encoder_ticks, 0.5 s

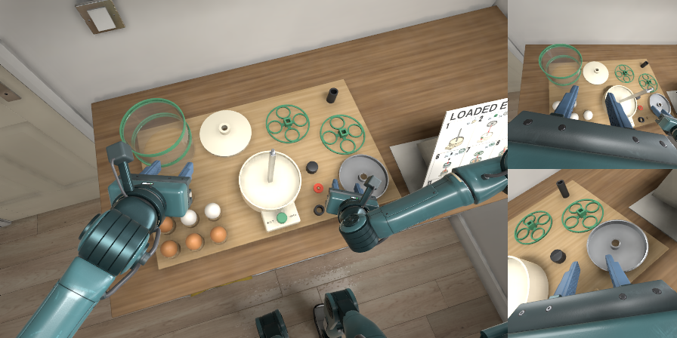R joints 94 27 -119 121 -138 94 131, 457 -154 934, 63 -34 -70, -47 -88 0, 48. L joints 140 61 -125 115 -90 50 36, 523 232 1186, 67 -26 -70, -35 -94 1, 50. Torso joints 426. Base. Camera 293 134 1682, 35 -8 -93, -28 -96 -2
3115,2357,693,3426,475,3114,3542,48,3636,2741,631,3354,1027,2619,2452,50,426,0,0,2048

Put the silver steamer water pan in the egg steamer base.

3123,2451,671,3383,478,3105,3548,48,3643,2738,637,3346,1042,2628,2444,50,419,0,0,2048
